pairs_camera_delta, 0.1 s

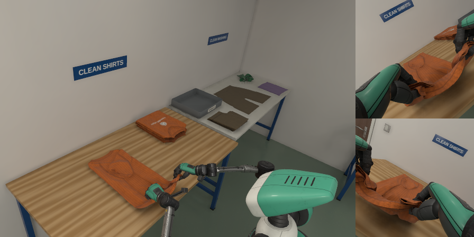R -10 341 1455, -58 68 44, -71 -69 13, 0, tips 14 37 126, 21 52 126, 5 51 126, -13 47 122, -28 49 110. L -117 402 1331, -20 56 80, 56 74 -38, 1, tips 15 -35 125, 20 -51 126, 3 -51 126, -13 -48 121, -28 -49 109. Base. Camera 1964, 11 -85 -51

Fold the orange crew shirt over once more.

R: position x=-10 y=-13 z=+1 rotation rx=-3.7 ry=+1.7 rz=-4.0 grip=+1 thumb thumb_x=+5 thumb_y=+38 thumb_z=-18 index index_x=-2 index_y=-20 index_z=-9 middle middle_x=+0 middle_y=-9 middle_z=-5 ring ring_x=+0 ring_y=+1 ring_z=+0 little little_x=+0 little_y=+0 little_z=+0 | L: position x=-11 y=-15 z=+3 rotation rx=-2.8 ry=+1.7 rz=-3.4 grip=-1 thumb thumb_x=+4 thumb_y=-35 thumb_z=-16 index index_x=-1 index_y=+19 index_z=-8 middle middle_x=+2 middle_y=+9 middle_z=-5 ring ring_x=+0 ring_y=+1 ring_z=+0 little little_x=+0 little_y=-1 little_z=+0
